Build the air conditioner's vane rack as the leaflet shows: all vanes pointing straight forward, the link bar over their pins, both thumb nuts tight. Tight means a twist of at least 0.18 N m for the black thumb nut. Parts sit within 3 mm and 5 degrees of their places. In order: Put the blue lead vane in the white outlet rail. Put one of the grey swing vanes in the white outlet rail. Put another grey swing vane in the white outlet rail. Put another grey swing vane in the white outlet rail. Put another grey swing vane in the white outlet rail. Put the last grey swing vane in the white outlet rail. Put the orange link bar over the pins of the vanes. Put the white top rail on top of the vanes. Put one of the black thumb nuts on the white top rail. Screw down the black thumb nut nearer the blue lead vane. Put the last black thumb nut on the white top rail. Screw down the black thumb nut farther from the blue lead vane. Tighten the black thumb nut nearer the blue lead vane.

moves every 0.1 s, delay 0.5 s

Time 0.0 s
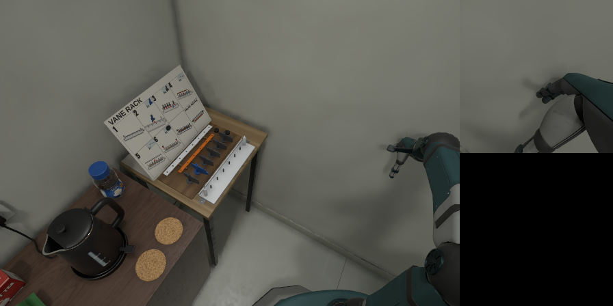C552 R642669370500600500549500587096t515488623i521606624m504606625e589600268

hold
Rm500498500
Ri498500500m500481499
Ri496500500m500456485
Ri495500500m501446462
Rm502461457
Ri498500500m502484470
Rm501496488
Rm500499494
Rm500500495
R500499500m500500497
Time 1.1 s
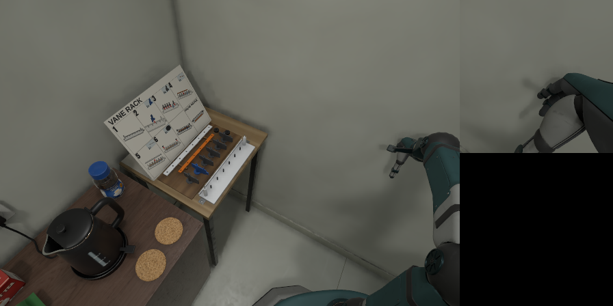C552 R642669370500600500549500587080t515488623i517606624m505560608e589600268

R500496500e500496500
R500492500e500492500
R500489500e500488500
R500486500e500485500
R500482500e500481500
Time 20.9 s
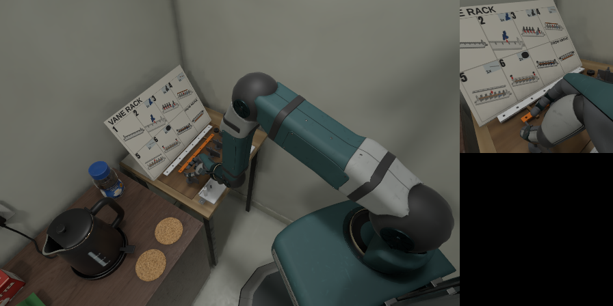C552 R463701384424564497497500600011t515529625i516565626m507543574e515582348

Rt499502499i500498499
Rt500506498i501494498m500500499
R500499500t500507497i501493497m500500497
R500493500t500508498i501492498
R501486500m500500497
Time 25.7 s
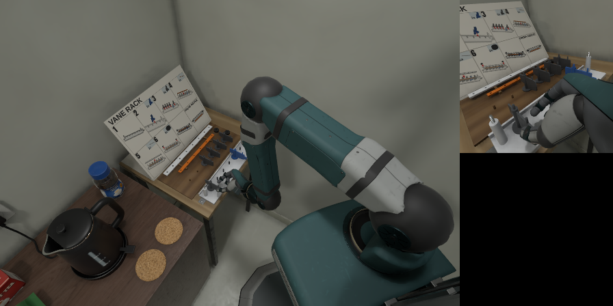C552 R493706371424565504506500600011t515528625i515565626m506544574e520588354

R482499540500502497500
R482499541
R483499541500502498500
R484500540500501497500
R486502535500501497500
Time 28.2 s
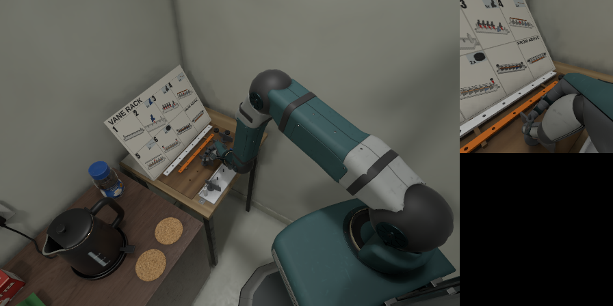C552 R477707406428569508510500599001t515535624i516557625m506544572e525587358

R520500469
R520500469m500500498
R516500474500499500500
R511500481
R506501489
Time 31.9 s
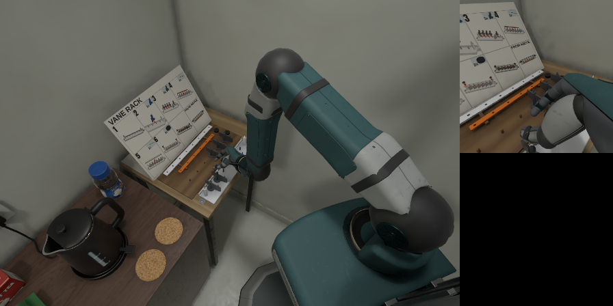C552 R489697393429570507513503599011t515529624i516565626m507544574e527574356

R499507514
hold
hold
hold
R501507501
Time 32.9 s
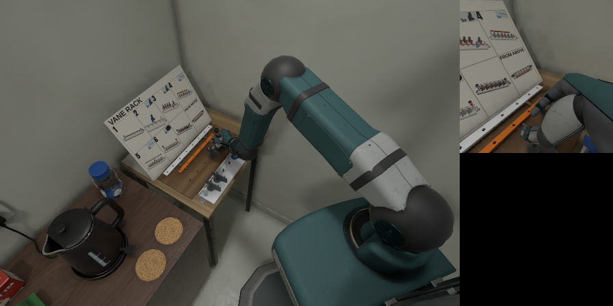C552 R484700417430570513518500598011t515529624i516565626m507544574e531580361

R501500500500500500500t500501499i500498499
R501500500t500505498i500495498m500500499
R500499501t500507497i501493497m500500497
R500492501
R501485499t501506499m500500497
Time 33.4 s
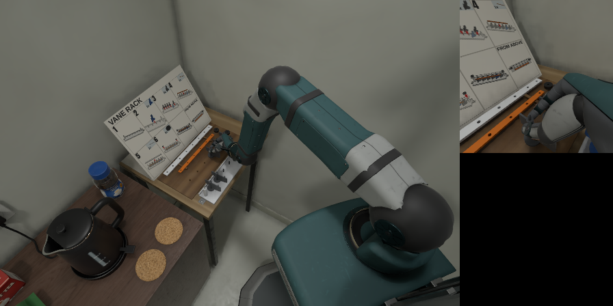C552 R484706417429569513518500598002t515534625i516558626m507544574e531587362

R505482491m500500497
R510483482m500500497
R515490474
R518497469t501507498m500500497
R519500467500499500500
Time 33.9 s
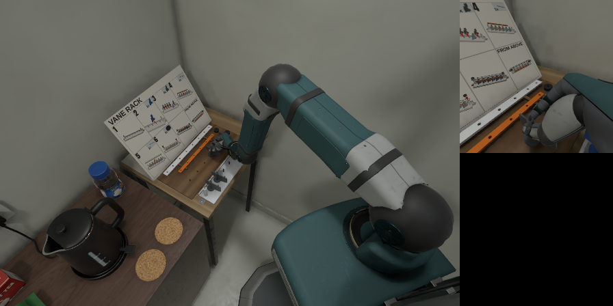C552 R484704417429570513518500598001t515535624i516557625m507544571e531586362

R518501467
R514501473m500501498
R510500480
R505500489
hold
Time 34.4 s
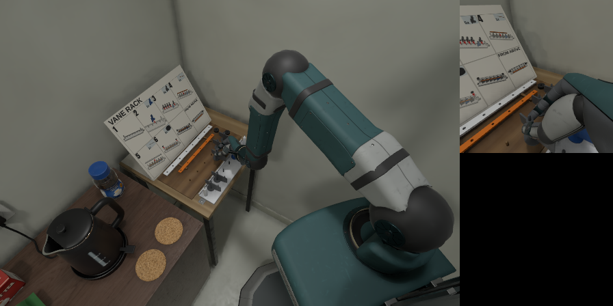C552 R491698405429570513518500598001t515535624i516557625m507544567e532577360

hold
hold
hold
hold
R500504500498500499500
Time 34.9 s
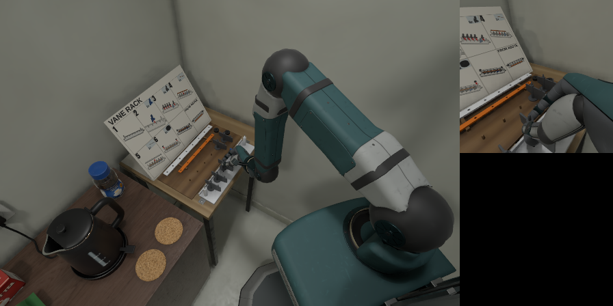C552 R498699394429570513517500598001t515535624i516557625m507545565e531576360

R500508500497500499500
R500510500498500499500
R500511500
R501511500
R501509500t501505499i501496499
R501505500t500502500i500499500
Rt500499500i500501500
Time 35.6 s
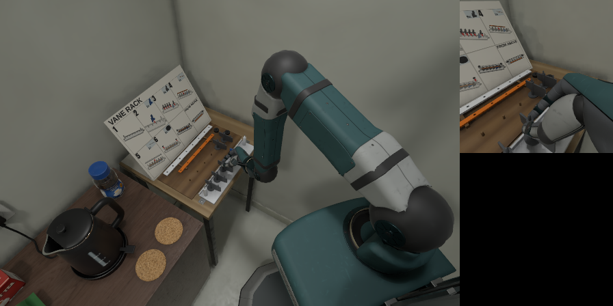C552 R497701394430571511517502598001t515535624i516557625m507545565e531577360

Rt499497500i499503500
Rt499495500i499505500
Rt499494500i499507500m500500502
R500500500t500497500i500505500m500499507
hold
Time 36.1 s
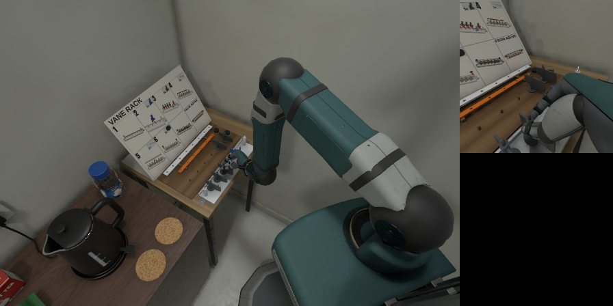C552 R497705394430571511517502598002t516534625i516558626m507545565e530581361

Rm499501503
Rm499500502
Rm500499503
Rm500499503
hold
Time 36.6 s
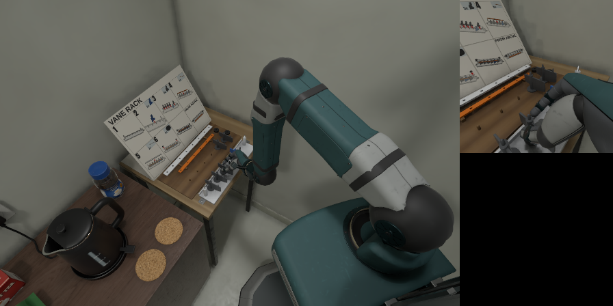C552 R497705394430571510517503598011t515528625i515565626m507544569e530581361

hold
R511501494500501500500
R521502488500503500500
R520502491500503500500
R514502496500502500500
R507502499
R503501500500501500500
hold
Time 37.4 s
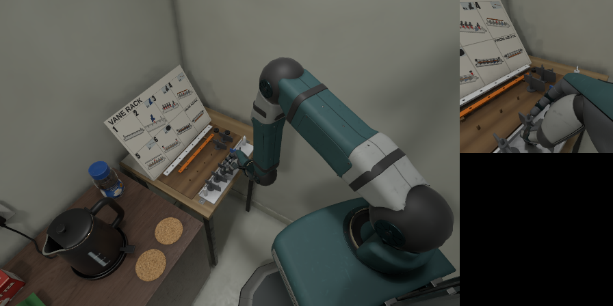C552 R499706393431571511518502598011t515528625i516565626m506544574e531582361

hold
R500494498
R499488497500500500500
R496482504
R493479515502499499500
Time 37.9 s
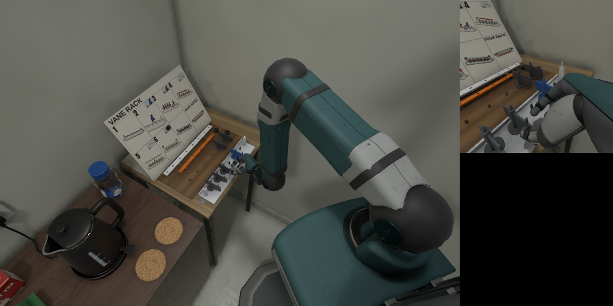C552 R506706390431571513521502598011t515528625i516565626m506544574e533583363

R488485528503499498500
R484494538504498498500
R483499542505498497500
R483500543505498497500
R484500543505498497500
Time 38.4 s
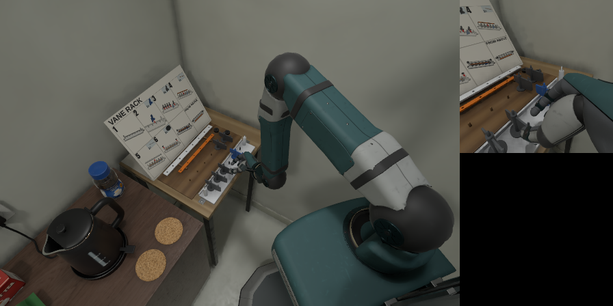C552 R505702391431571513521503598011t515528625i516565626m506544574e534578362

R485500542505498497500
R487502537505498497500
R490504530504499498500
R495503516
R500501505
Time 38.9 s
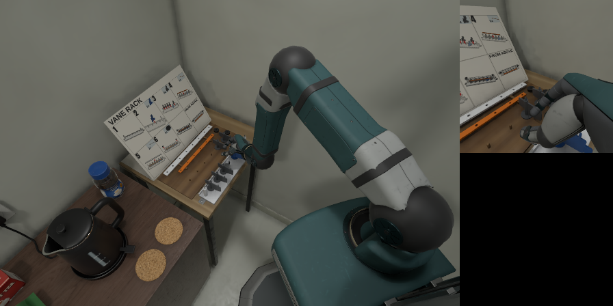C552 R497698410434573517518494598011t515528625i516565626m506544574e535576362

hold
R501500500
R500501500
R500507500
R501513500t500506500i500495500
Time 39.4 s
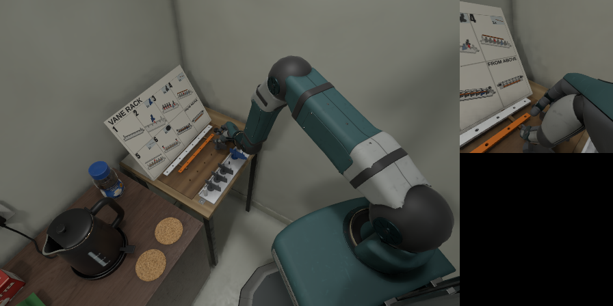C552 R490699427436574520515487598011t515528625i516565626m506544574e536583364

R501515500
R501514500t500506500i500494500
R501508500t500505500i500494500
Rt500505500i501494500
Rt500502499i501497499
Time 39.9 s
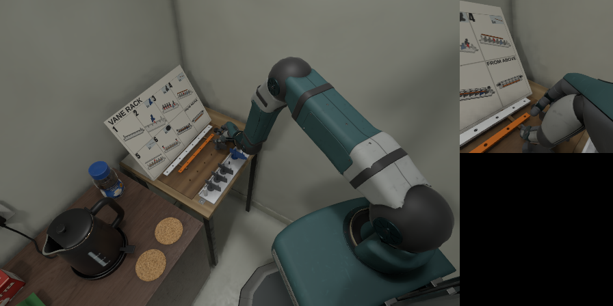C552 R490701428436574520515487598011t515528625i516565626m506544574e536584365

Rt500506497i501494497m500500498
R500499500t500508497i501493497m500500497
R500491500i501493498m500500497
R500482499m500500497
R504474494m500500497
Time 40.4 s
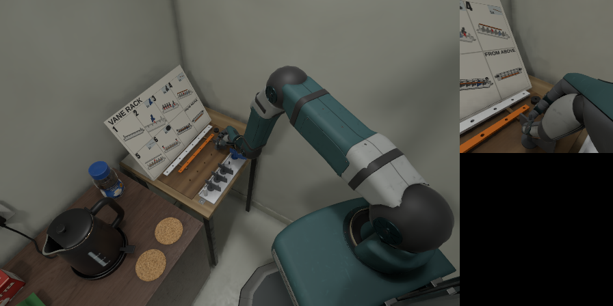C552 R491706428436574520515486598001t515535625i516559626m506544574e536589365

R508470486m500500497
R513478475
R517491465t501507498m500500497
R519499461
R519504462
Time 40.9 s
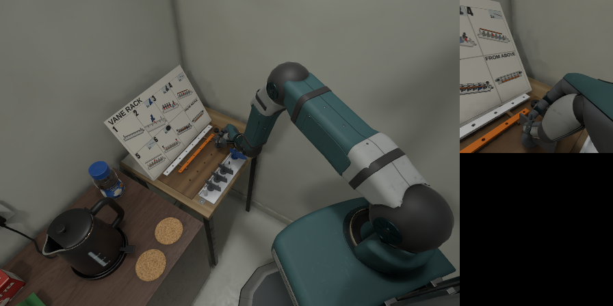C552 R491702427436574520515486598000t515536624i516558626m506544571e536586365

R515511470m500501498
R510516479500499500500
R504512489
hold
hold
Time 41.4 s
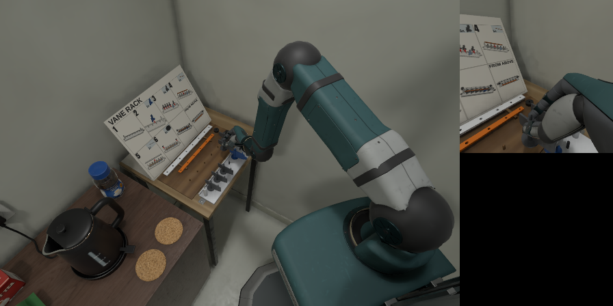C552 R499693413436574520515486598000t515536624i516558626m506544566e537573362

hold
R500504500497501500500
R499508500494501499500
R499510500
R500510500t502508498
